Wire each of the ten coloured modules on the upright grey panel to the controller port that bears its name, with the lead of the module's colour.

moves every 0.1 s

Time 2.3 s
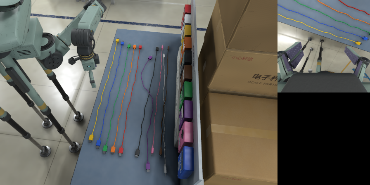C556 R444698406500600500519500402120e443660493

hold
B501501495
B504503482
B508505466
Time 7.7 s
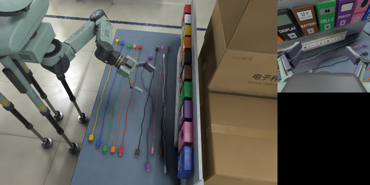C556 R512693395583544465457508410120e443688503

R499519532499484513500e498502501
R497515526499486510500e498501502
R496511521500489508500e499499500
R496509516500492507500e499501501
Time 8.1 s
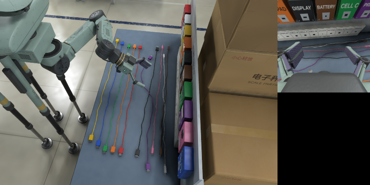C556 R511701409579559484479501402120e442689504

R497507512500494505500
R499504507
R500501502501499501500
hold
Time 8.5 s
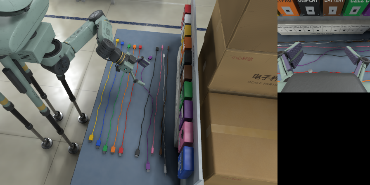C556 R510703413577563488485500401120e442689505

hold
hold
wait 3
R500501500
Re500499500
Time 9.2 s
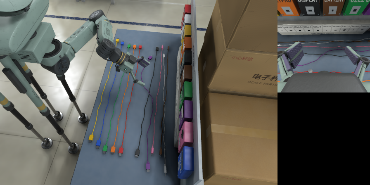C556 R510703413577563488485500401120e442689505

Re500496501
Re499494502
Re499493502
Re499494502
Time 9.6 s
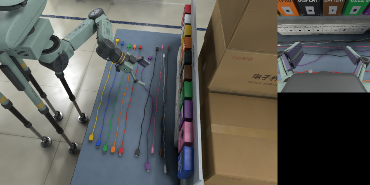C556 R510703413577563488485500401120e442686505

Re499492501
R499500500e499493501
Re499495501
R500500500
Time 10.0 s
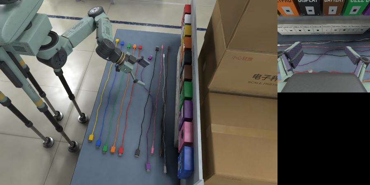C556 R510704413577563488485500401120e441683506

hold
hold
hold
B504502500
B514510500
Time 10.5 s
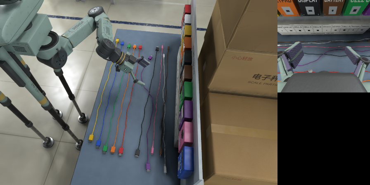C556 R510703413577563488485500401120e442683506

B527518500
B536524500
B536525500
B528520500
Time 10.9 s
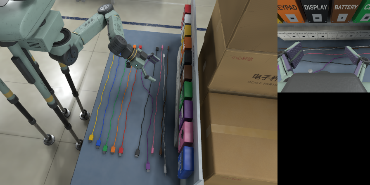C556 R525704420577563488485500401120e457683513

B514510500
hold
hold
hold
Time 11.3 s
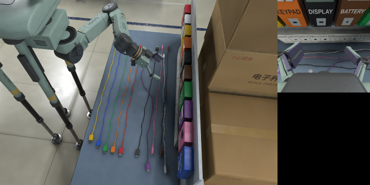C556 R529703422577563488485500401120e461683515

hold
hold
hold
R499501489502504501460
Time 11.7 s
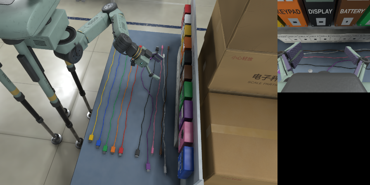C556 R529703422577563488485500401120e460683515

R499503477504508503460
R498505466506512504460
R497506459507514505460e527487477
R497506455508516505460e528484473
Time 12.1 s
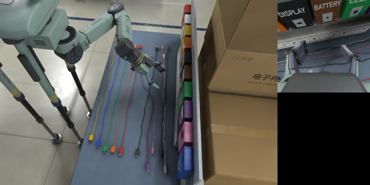C556 R528705408570569482468507405100e470680507

R497505456508516505460e527487471
R497505456507516505460e526490469
R497505455507516505460e525491468
R497506456508516505460e524492465
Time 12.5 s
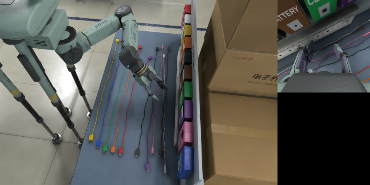C556 R526708386558577474443516419059e482674493

R497506456508516505460e523494464
R497505456507516505467e521495462
R497505457507515505500e518494463
R497506457507515505500
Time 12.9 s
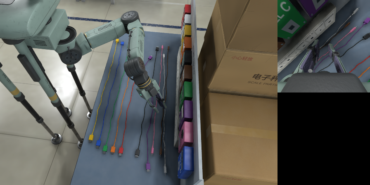C556 R525711367545585471424519437023e491671476

R497506456507516505500
R497506456508516505500
R497505456508516504500e511498453
R496505456507516504500e508498453
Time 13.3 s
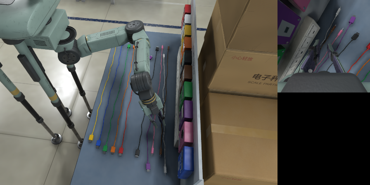C556 R524713350533590473412519457021e497671456

R496505457507516505500e505499453
R497506457507515505500
R497505456507515505500
R498506459507516505500
